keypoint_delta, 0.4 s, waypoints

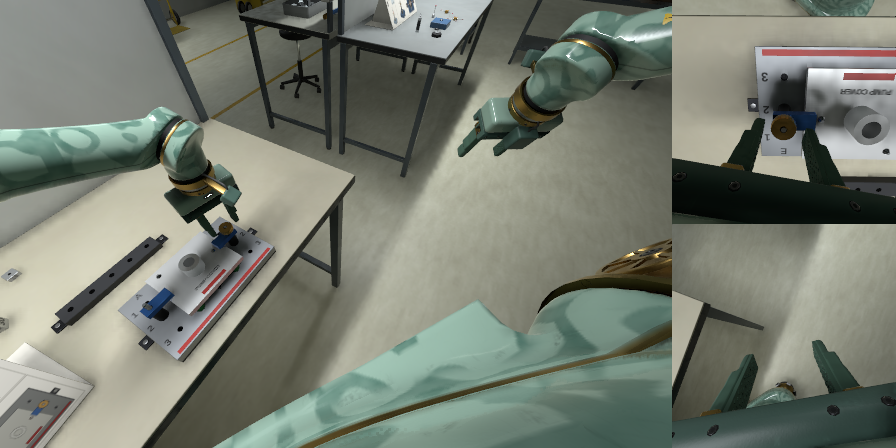R 290 319 422, -3 92 39, 100 1 5, 64. L -244 439 327, 0 100 1, -68 0 -73, 44. Base. Camera 1390, 0 80 59, 100 0 0

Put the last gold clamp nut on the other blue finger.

R500500500 L473460477521501487493501506
